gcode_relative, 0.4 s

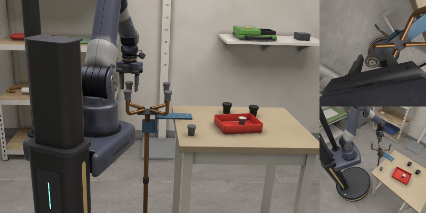R 461 74 114, -1 0 -100, 0 -100 0, 59. Base. Camera -990 -629 592, 88 34 -33, 37 -93 3

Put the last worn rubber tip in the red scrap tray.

G91 G1 X-0.2 Y0.6 Z-0.4 A-0.4 B-0.2 C0.0 S50.1
